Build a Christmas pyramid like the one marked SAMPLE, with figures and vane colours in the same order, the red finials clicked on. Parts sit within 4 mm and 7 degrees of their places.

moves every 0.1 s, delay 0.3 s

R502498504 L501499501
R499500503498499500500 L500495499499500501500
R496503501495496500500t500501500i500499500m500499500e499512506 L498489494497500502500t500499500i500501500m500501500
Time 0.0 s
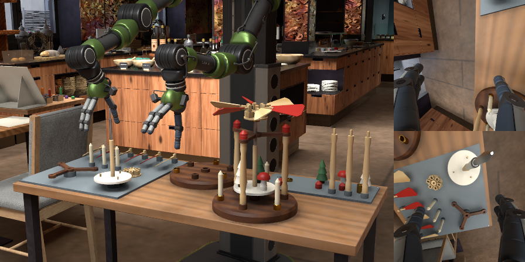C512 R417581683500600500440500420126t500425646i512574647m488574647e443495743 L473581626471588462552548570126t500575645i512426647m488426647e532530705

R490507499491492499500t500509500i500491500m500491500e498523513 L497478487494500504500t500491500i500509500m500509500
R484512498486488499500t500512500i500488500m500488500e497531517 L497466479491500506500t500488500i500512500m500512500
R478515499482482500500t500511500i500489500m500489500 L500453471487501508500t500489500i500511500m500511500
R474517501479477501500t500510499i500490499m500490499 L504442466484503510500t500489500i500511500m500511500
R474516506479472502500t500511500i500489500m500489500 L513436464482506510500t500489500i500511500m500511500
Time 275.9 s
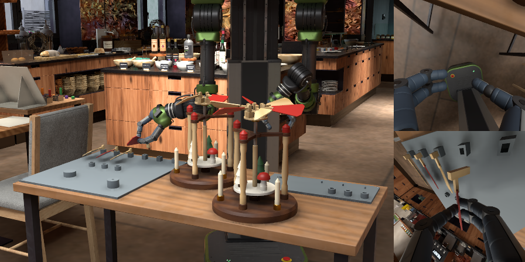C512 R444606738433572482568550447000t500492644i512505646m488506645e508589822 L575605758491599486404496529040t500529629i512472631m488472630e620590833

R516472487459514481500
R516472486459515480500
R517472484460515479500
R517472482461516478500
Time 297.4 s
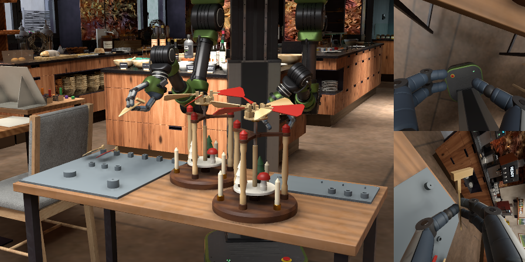C512 R443568702440547435444417491000t500493645i512507646m488506647e494582798 L575605757491599486404496529040t500529629i512472631m488472630e620590833

R528461494493510454500
R532461498498507453500
R536462503502504453500
R542465508508500454500
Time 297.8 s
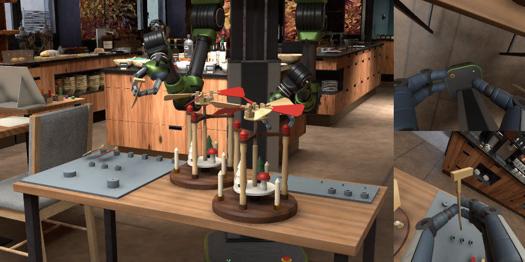C512 R451554696458561433411459519000t500493645i512507646m488506647e485575788 L575605757491599486404496529040t500529629i512472631m488472630e620590833

R547468512513496455500
R552474515518491457500
R555481517521486459500
R557491517524481462500
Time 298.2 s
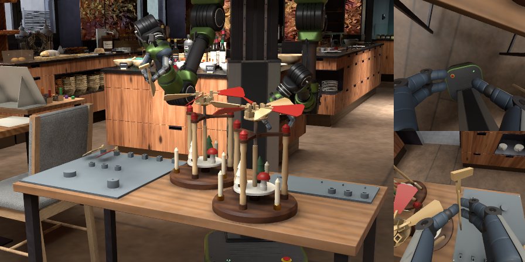C512 R462544697487575436403503524000t500493645i512507646m488506647e480570783 L575605757491599486404496529040t500529629i512472631m488472630e620590834

R558499517525478464500
R557506518525477465500
R554512520524478466500
R548519520522482468500
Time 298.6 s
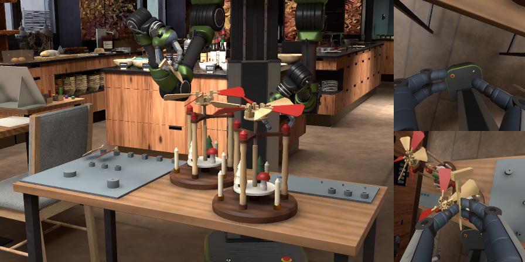C512 R480537702532583455412544518000t500493645i512507646m488506647e476564778 L575605758491599486404496529040t500529629i512472631m488472630e620590834

R541525519519487471500
R530528515514491478500
R520527511509495486500
R511519507505497493500
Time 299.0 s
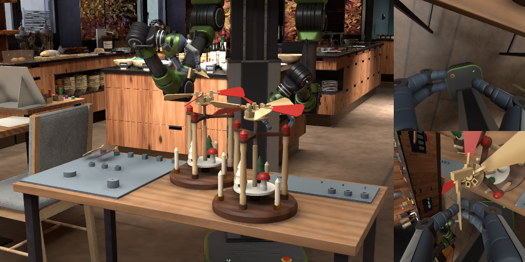C512 R501541709573568493433573514000t500493645i512507646m488506647e482567779 L575605757491599486404496529040t500529629i512472631m488472630e620590834

R505510504502499497500
hold
hold
hold
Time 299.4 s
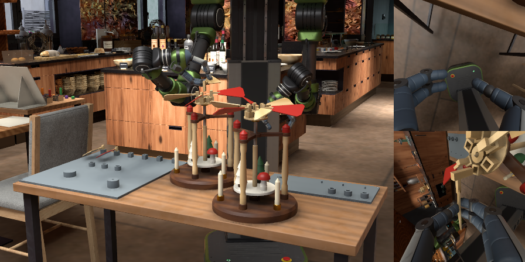C512 R507549713583555504445581519000t500493645i512507646m488506647e485571783 L575605758491599486404496529040t500529629i512472631m488472630e620590834

R501501501499498501500
R502502501499497502500
R502503501499497502500
R502504501
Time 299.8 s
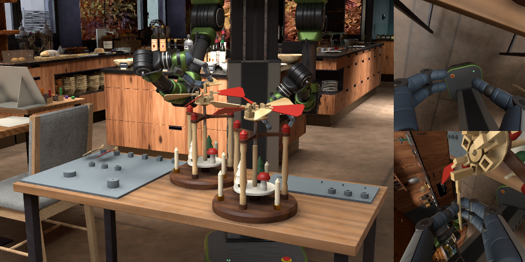C512 R507550713584555505445582519000t500493645i512507646m488506647e485572783 L575605757491599486404496529040t500529629i512472631m488472630e620590834

R501505501
R501506501
R501507501i500486493
R501507502
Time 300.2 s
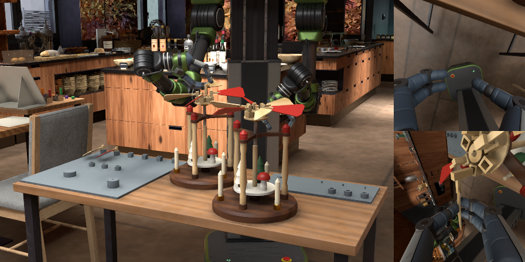C512 R508552713582556507444581517000t500493645i512507646m488506647e486571782 L575605757491599486404496529040t500529629i512472631m488472630e620590834

R501507502
R502507502
R503505501500503500500
R505502500500507500500
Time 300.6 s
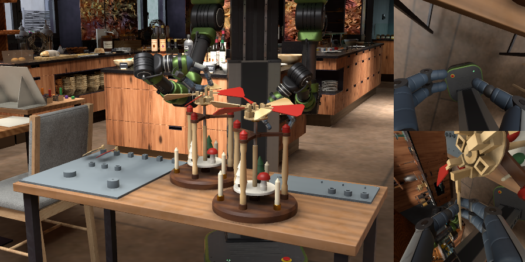C512 R508554713582556507444581517000t500493645i512507646m488506647e486572783 L575605757491599486404496529040t500529629i512472631m488472630e620590834

R509500500500512500500
R512499500500517500500
R514499499500520500500
R515499497500521500500
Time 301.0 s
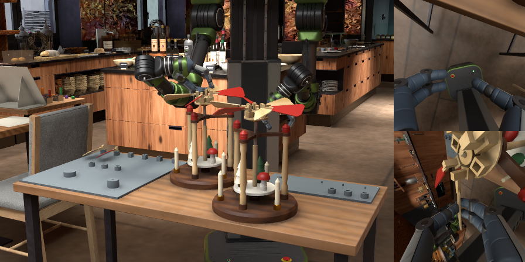C512 R509556713583556503444581519000t500493645i512507646m488506647e487573785 L575605757491599486404496529040t500529629i512472631m488472630e620590834

R514499496499521500500
R514499495499521500500
R514499495499522500500
R513499494500522500500
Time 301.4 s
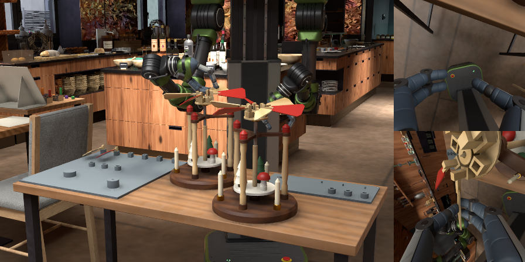C512 R513556711581556485450581531000t500493645i512507646m488506647e491579793 L575605758491599486404496529040t500529629i512472631m488472630e620590834

R512500494500522500500
R512500493500521500500
R512501492499521500500
R511501492499521500500
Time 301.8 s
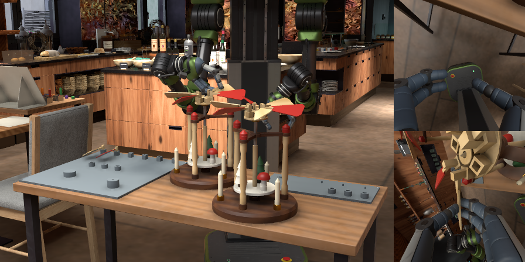C512 R518556708574557463460581544000t500493645i512507646m488506647e498584804 L575605758491599486404496529040t500529629i512472631m488472630e620590833

R509500493499518500500
R506499495500514500500
R503499497
hold
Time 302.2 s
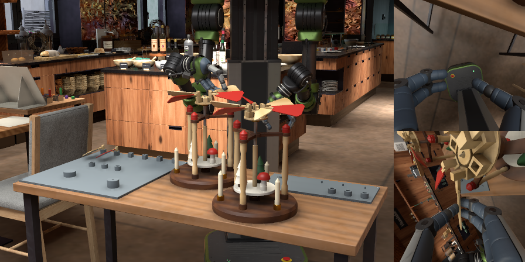C512 R521556705563557447471581552000t500493645i512507646m488506647e503587811 L575605757491599486404496529040t500529629i512472631m488472630e620590833

hold
R501500501499501500500
hold
hold
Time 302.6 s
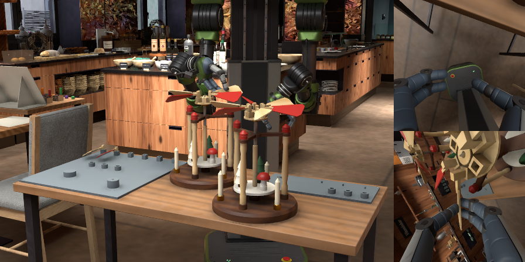C512 R521556703560557443475580554000t500493645i512507646m488506647e504587813 L575605757491599486404496529040t500529629i512472631m488472630e620590833

hold
hold
R500499501t500508497i500493497m500492497
R499498502t500499500i500499500m500499500
